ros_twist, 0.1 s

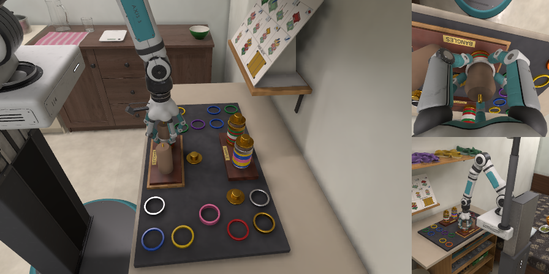R 414 56 913, 0 0 -100, 69 73 0, 57, tips 0 -37 146, 35 -12 146, 22 29 146, -21 29 146, -35 -12 146. Base. Camera 473 -573 1464, 10 73 -67, 99 -11 3

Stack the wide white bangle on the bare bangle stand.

twist: {linear: {x: 0.000, y: 0.000, z: 0.000}, angular: {x: 0.00, y: 0.00, z: 0.00}}
gripper: {position: 0.060}
thumb: {thumb_x: 0.000, thumb_y: 0.000, thumb_z: 0.000}
index: {index_x: 0.011, index_y: -0.004, index_z: 0.002}
middle: {middle_x: 0.000, middle_y: 0.000, middle_z: 0.000}
ring: {ring_x: 0.000, ring_y: 0.000, ring_z: 0.000}
little: {little_x: 0.000, little_y: 0.000, little_z: 0.000}
cmd_vel: {linear: {x: 0.000, y: 0.000}, angular: {z: 0.00}}
